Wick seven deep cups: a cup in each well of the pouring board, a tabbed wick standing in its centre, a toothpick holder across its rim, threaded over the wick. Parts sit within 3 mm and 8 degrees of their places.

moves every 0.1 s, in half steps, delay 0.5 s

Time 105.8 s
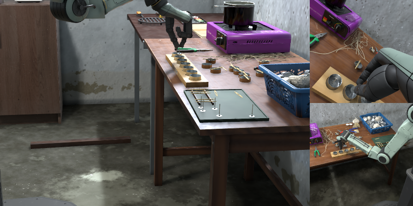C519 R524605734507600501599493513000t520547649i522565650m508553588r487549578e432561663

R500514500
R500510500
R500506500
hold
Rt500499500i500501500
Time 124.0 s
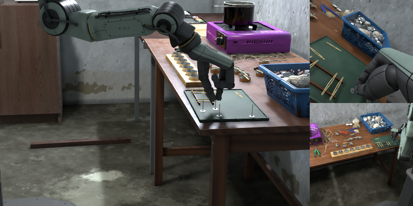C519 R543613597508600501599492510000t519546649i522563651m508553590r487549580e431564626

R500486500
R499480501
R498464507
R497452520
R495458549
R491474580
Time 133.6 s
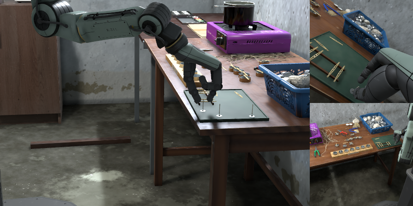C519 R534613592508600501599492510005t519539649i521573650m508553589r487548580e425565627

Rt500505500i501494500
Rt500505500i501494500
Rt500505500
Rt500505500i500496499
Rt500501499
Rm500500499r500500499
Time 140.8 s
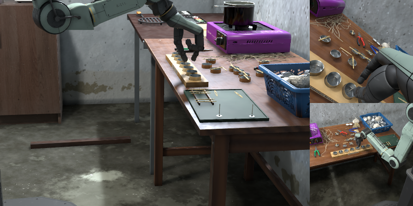C519 R530607690507600501599493514003t519540649i521572650m508553590r487548579e421566644

R512500403
R512502403499502499500
R512500403
R511500401
R511500401
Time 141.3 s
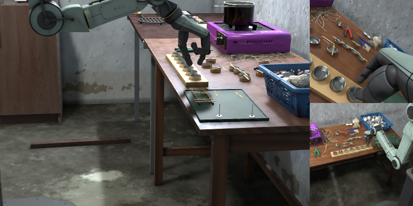C519 R534605665507600502599493513005t519539649i521573650m508553590r487548579e418567640

R512500403
R512500403497502500500
R512500403
R511500401500502500500
R511500401500502500500
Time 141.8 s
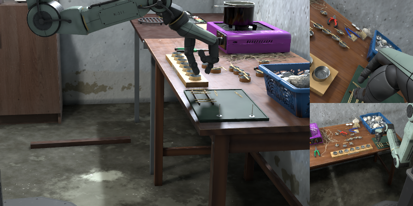C519 R537606638507600502599492512005t519539649i521573650m508553590r487548579e419566636

R510498404
R510498410497502500500
R510500415
R509502428
R505502442
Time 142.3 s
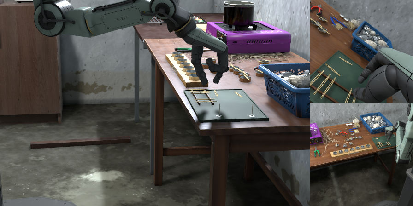C519 R541606611508600502599492511005t519539649i521573650m508553590r487548579e426565631

R505504459
R503506475
R502506487
hold
hold
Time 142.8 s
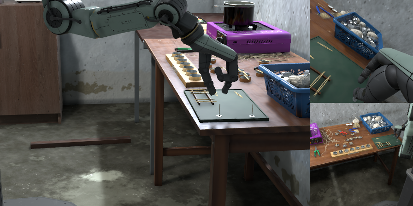C519 R544606588508600501599492511005t519539649i521573650m508553590r487548579e435562622

hold
R499512501
R499524501
R500526500
R500520500
R500514500
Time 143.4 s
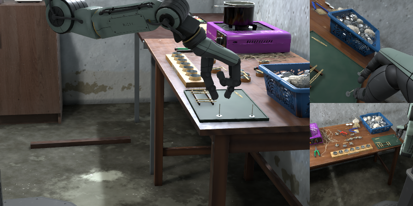C519 R544607582508600501599492511005t519539649i521573650m508553590r487548579e438561619

R500508500
hold
hold
Rt500503500i500498500
Rt500506500i501495500
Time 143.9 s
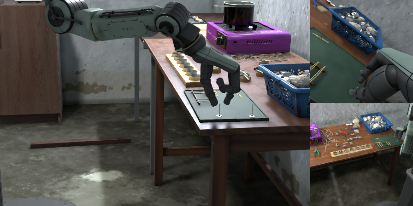C519 R544612583508600501599492511005t519539649i521573650m508553590r487548579e437561619

Rt500506500
Rt500506500i501495500
Rt500505500i500495500
Rt500505500i500495500
Rt500501500i500497500
Rt500501499m500500499r500500499
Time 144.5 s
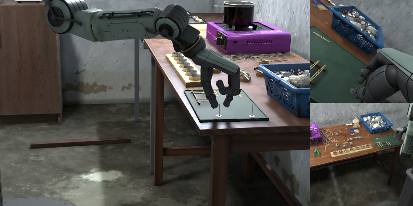C519 R544613582508600500599492511002t519541649i521571650m508553590r487548579e437561619

Ri500499499m500500498
hold
Rr500500499
hold
R500496500
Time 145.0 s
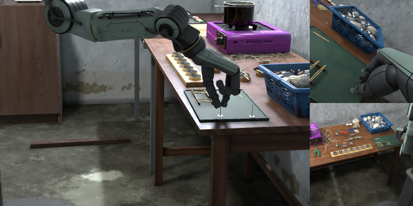C519 R544613583508600500599492510000t519547649i522566651m508553590r487548579e437561619

R500492500
R500486500
R499478501
R498464507
R498454518
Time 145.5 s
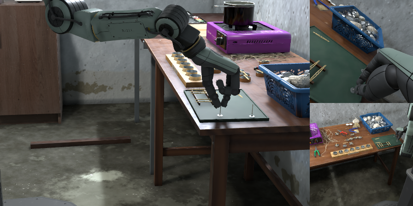C519 R544613583508600500599492510000t519547649i522566650m508553588r487549578e437561619

R496458548
R491472578
R488486595
R488496600
R489500602501498501500
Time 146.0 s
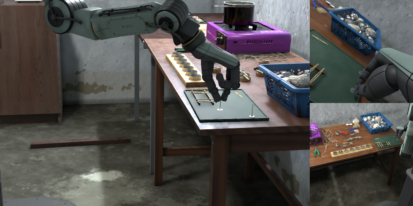C519 R544608583508600500599492510000t519547649i522566650m508553588r487549578e437561619

R489502602
R488502600
R488500600
R488500600501498499500
R488500600
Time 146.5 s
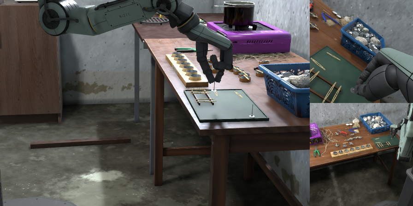C519 R541601604508600500599492510000t519547649i522566650m508553588r487549578e430564628

R489500599501498501500
R488500600
R488500600501498501500
R489500599
R491500595501498499500
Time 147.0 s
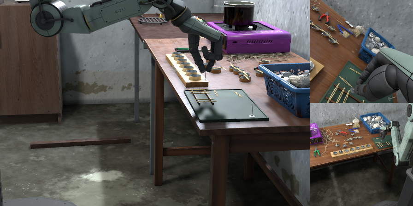C519 R538601632507600500599493511000t519547649i522566650m508553588r487549578e421566635

R490500587
R491504575
R493510559
R495518538
R498520518
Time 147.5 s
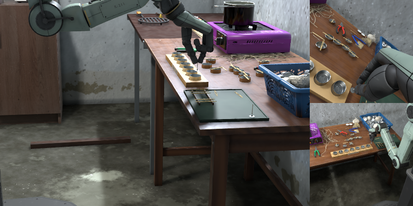C519 R534601660507600500599493513000t519547649i522566650m508553588r487549578e419566639

R498512507
R499504501
hold
hold
R500510500
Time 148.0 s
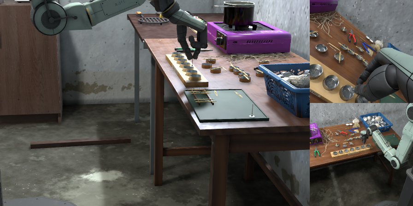C519 R532603678507600500599493513000t519547649i522566650m508553588r487549578e419566641

R499520499
R499524499
R500522500
R501518501
R500514500
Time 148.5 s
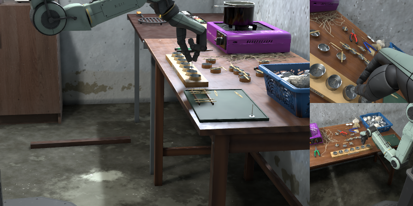C519 R532605679507600501599493513000t519547649i522566650m508553588r487549578e419566641

R500508500
R500504500
R500502500t500501500i500499500
Rt500499500i500501500
hold
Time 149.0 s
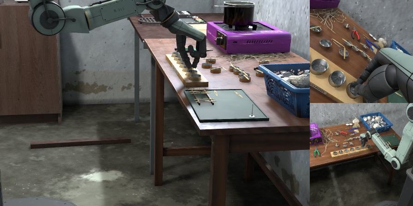C519 R532611679507600501599493513000t519547649i522566650m508553588r487549578e418566641

Rt500499500i500501500
Rt500498500i500502500
Rt500497500i499503500r500500501
Rt500497500m500500501
Ri500502500
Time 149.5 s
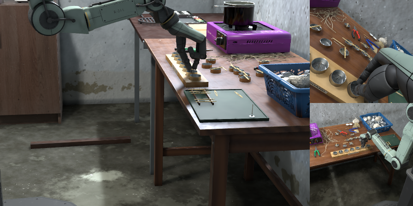C519 R532612679507600501599493513000t519547649i522566650m508553588r487549578e418567641

Ri500501500m500500501r500500501
hold
Rm500500501
hold
hold
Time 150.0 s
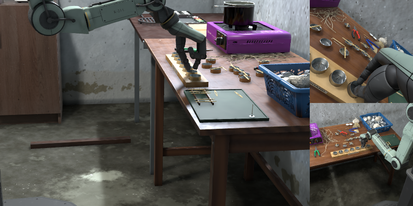C519 R532612679507600501599493513000t519543649i521569650m508553589r487548579e418567641

R500496500
R500492500
R500486500
R502478496t500498500i500502500
R508474479t500496500i499504500
R514476459
R524484435
R530496416
R532500406
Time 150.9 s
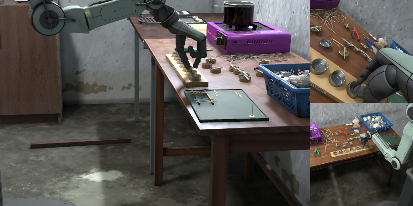C519 R532610679507600501599493513000t519543649i522570650m508553590r487548579e418566641

R532500406
R532500406500502500500
R533500404
R533500404
R533500404499502499500
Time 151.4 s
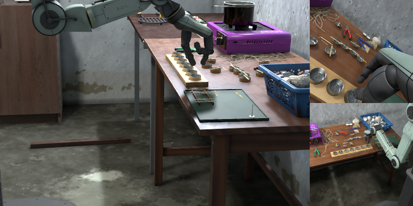C519 R537605665507600501599493513005t519539649i521574650m508553590r487548579e420566640

R532500406
R532498406
R534498406497502500500
R533500404
R532500406499502499500
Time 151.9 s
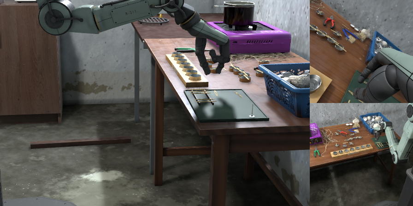C519 R546605639507600502599493513005t519539649i521574650m508553590r487548579e428565636

R532498406
R532498409500502500500
R530500416
R524500430499502499500
R520502445
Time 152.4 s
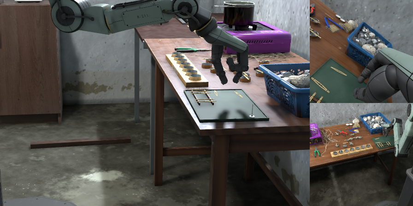C519 R556606612507600501599493512005t519539649i521574650m508553590r487548579e440561627

R514504459
R509506472
hold
R501500499
hold
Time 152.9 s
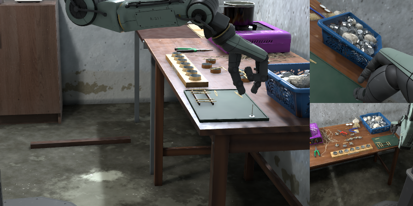C519 R564606589507600502599492510005t519539649i521574650m508553590r487548579e453554616

hold
R500514500
R500526500
R500526500
R499520501
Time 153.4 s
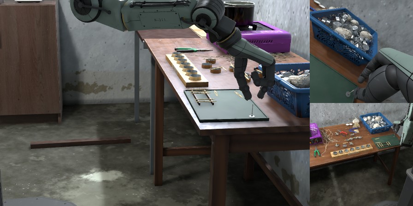C519 R567607582508600501599492510005t519539649i521574650m508553590r487548579e456551612

R499514501
R499508501
R500502500
hold
Rt500504500i500496500
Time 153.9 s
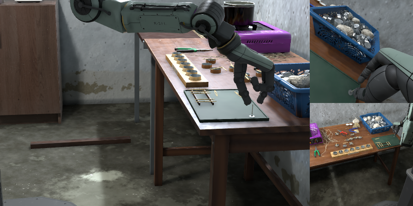C519 R567611582508600501599492510005t519539649i521574650m508553590r487548579e456551612

R500500500t501505500i501494500
Rt501505500i501494500
Rt500505500i501494500
Rt500504500i501494500
Rt500504500
Rt500504500
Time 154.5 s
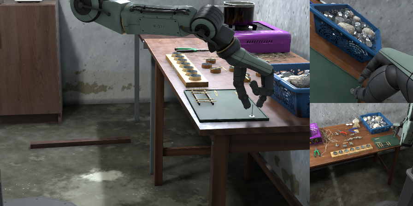C519 R566613582508600501599492510004t519540649i521573650m508553590r487548579e456551612

Rt500501499m500499499
Rt500500499r500500499
Rm500500498
Ri500498499
R500498500r500500499
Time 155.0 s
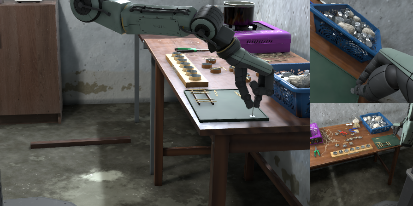C519 R567613582508600501599492510000t520546649i522565651m508553590r487548579e456551612

R500494500
R500488500
R500484500
R498472504
R496456510
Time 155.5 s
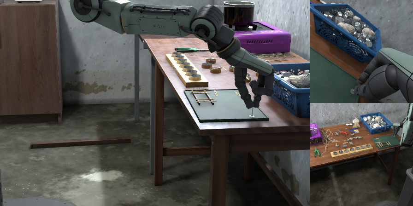C519 R567613582508600501599492510000t519546648i522563651m508553588r487548579e456551612

R487454532
R476464565
R467482587
R464494595501498501500
R464500598
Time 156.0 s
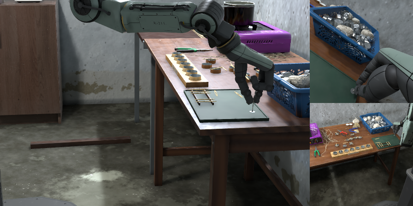C519 R566609583508600501599492510000t519546648i522564650m508553588r487549578e456552613

R464502598501498501500
R463502600
R463500597500498500500
R463500597
R465500597501498501500
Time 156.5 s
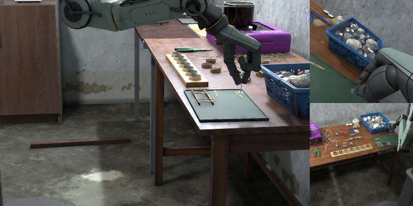C519 R559601600508600501599492510000t519546648i522564650m508553588r487548578e446558622

R465502597
R464502595501498501500
R464500595
R466500591501498501500
R469504580
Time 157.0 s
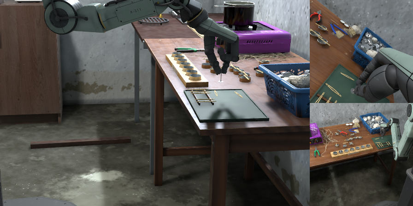C519 R549601627508600500599492511000t519546648i522564650m508553588r487548578e432564633

R476508565
R483512546
R490518527
R495518513
hold
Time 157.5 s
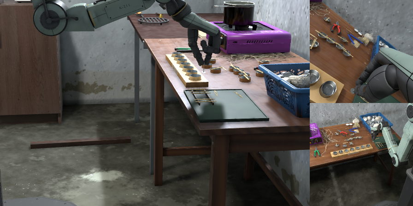C519 R538601654507600501599493513000t519546648i522564650m508553588r487548578e422566638

R499502501
R500500500
hold
R500506500
R500516500
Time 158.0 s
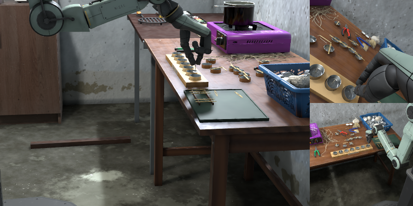C519 R534605665507600501599493513000t519546648i522564650m508553588r487548578e418567639

R500522500
R499522501
R499520501
R500516500
R500512500
R499508499
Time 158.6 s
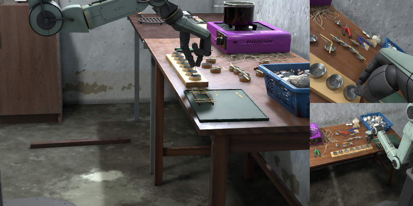C519 R534607665507600501599493513000t519546648i522564650m508553588r487548578e418567639

R499504499i500499500
Rt500501500i500499500
Rt500499500i500501500
hold
Rt500498500i500502500
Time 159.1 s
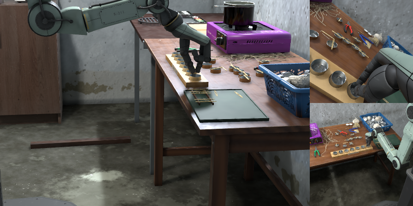C519 R534612666507600501599493513000t519546648i522564650m508553588r487548578e417567639

Rt500498500i500502500
Rt500497500i499505500m500500501r500500501
Rt500498500
Rt500499500
Rm500500501r500500501
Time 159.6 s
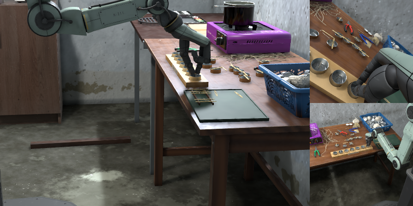C519 R534612665507600501599493513000t519545649i522564651m508553588r487548578e417567639

hold
hold
R500496500
R500492500
R500484500
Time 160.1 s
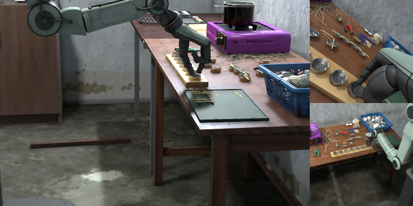C519 R534612665507600501599493513000t519542648i521570651m508553589r487548579e417567639

R500480500
R500476500
R500474500
R500484500
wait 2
Ri500501500
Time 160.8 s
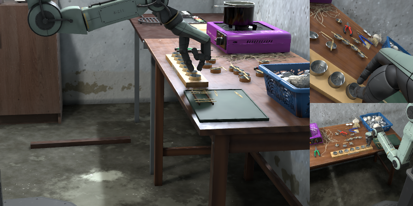C519 R534609665507600501599493513000t519542648i521570651m508553589r487548579e417567639

Rt500494502i499508502
Rt500478504i498526503
Rt500464502i498543500
Rt500454497i499540497
Rt500465495i500529495
hold
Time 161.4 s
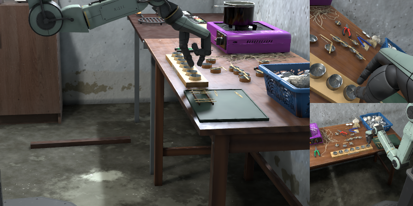C519 R534606665507600501599493513001t519542649i521570651m508553589r487548579e418567639

hold
hold
hold
R503502486500494500500t500508501i500497501
R503504472500488500500t500512501i500493501
